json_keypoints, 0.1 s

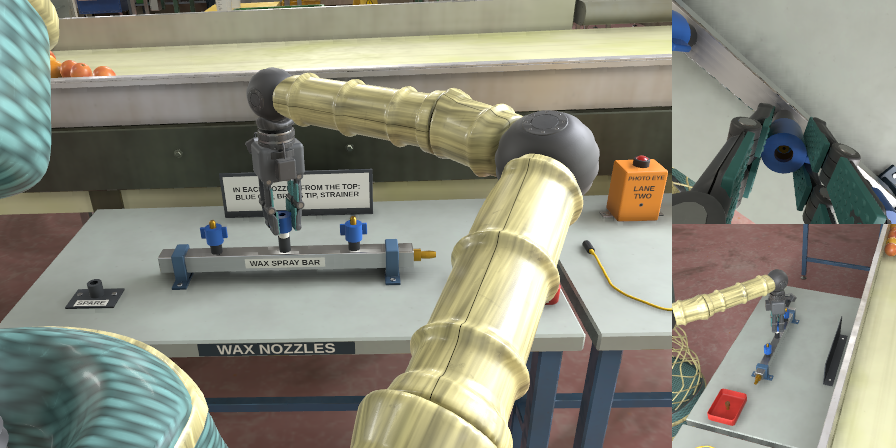R 790 41 122, -1 1 -100, 58 -81 -2, 28. Camera -160 -287 623, 86 21 -46, 21 -98 -5
{"arm": {"points": [791.5, 39.3, 241.5, 776.1, 60.5, 122.0, 804.2, 21.4, 121.1]}}

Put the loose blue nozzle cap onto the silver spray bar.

{"arm": {"points": [791.7, 39.0, 233.2, 784.4, 48.8, 113.4, 796.1, 32.6, 113.0]}}
